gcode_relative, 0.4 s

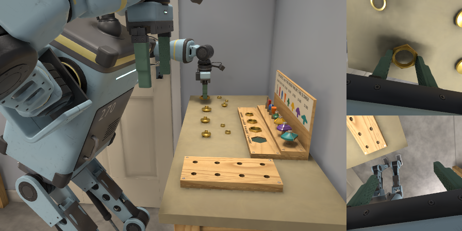R 348 -275 301, 1 -1 -100, 0 -100 1, 110. L 322 548 36, 0 0 -100, 19 -98 0, 45. Base. Camera 509 -751 396, -25 91 -33, 97 25 -4

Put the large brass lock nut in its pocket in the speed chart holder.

T2 G91 G1 X42.2 Y-79.5 Z15.5 A0.2 B-0.1 C4.7 S35.4
